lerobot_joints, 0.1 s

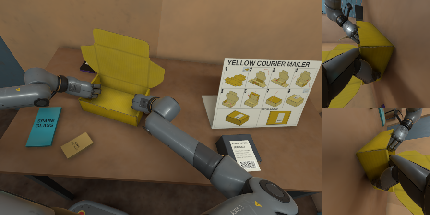R joints 38 57 -68 108 43 -23 -34, 579 -83 28, 62 2 -78, -3 100 1, 5, tips 16 37 123, 25 59 124, 6 58 124, -14 59 121. L joints 17 58 -47 112 47 -23 -54, 577 159 29, 72 1 -70, -1 100 0, 6, tips 17 -36 123, 25 -59 123, 6 -58 124, -14 -59 120. Torso joints 645. Base. Camera 128 -215 654, 60 8 -80, 27 -96 11
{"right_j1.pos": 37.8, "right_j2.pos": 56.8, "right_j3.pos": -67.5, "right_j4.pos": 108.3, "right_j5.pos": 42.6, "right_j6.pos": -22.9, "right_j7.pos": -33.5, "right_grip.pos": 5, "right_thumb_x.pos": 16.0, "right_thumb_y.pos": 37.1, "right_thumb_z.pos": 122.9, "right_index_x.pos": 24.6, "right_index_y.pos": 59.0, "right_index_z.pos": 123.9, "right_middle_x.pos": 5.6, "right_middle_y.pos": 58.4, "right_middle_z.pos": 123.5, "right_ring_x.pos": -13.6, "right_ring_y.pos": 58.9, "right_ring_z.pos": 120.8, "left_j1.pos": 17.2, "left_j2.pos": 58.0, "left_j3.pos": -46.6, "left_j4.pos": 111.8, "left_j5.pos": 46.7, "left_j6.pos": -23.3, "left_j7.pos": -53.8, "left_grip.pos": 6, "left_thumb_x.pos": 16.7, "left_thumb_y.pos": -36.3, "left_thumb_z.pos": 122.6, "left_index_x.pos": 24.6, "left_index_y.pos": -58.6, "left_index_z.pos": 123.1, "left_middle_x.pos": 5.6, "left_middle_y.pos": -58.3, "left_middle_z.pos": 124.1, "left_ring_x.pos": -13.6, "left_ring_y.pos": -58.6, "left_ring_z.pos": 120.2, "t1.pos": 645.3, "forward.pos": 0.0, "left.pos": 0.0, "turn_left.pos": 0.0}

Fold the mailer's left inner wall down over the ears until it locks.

{"right_j1.pos": 38.2, "right_j2.pos": 56.5, "right_j3.pos": -67.8, "right_j4.pos": 107.7, "right_j5.pos": 43.2, "right_j6.pos": -23.0, "right_j7.pos": -33.7, "right_grip.pos": 0, "right_thumb_x.pos": 17.6, "right_thumb_y.pos": 46.2, "right_thumb_z.pos": 120.0, "right_index_x.pos": 24.6, "right_index_y.pos": 55.1, "right_index_z.pos": 122.8, "right_middle_x.pos": 5.6, "right_middle_y.pos": 54.5, "right_middle_z.pos": 121.9, "right_ring_x.pos": -13.6, "right_ring_y.pos": 57.6, "right_ring_z.pos": 120.4, "left_j1.pos": 14.4, "left_j2.pos": 56.0, "left_j3.pos": -46.4, "left_j4.pos": 109.5, "left_j5.pos": 42.3, "left_j6.pos": -18.3, "left_j7.pos": -56.3, "left_grip.pos": 0, "left_thumb_x.pos": 18.2, "left_thumb_y.pos": -45.5, "left_thumb_z.pos": 119.6, "left_index_x.pos": 24.6, "left_index_y.pos": -56.3, "left_index_z.pos": 122.9, "left_middle_x.pos": 5.6, "left_middle_y.pos": -55.1, "left_middle_z.pos": 122.5, "left_ring_x.pos": -13.6, "left_ring_y.pos": -57.3, "left_ring_z.pos": 119.9, "t1.pos": 644.7, "forward.pos": 0.0, "left.pos": 0.0, "turn_left.pos": 0.0}
